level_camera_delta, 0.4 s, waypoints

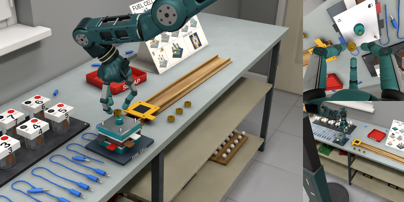R -110 628 1135, -1 100 1, -100 -1 -4, 40, tips 0 -28 153, 25 14 153, -25 14 152. Base. Camera 744, 0 48 88, 100 0 0

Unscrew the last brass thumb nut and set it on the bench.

R502499501499606501501i500500500m499500500 B500500500
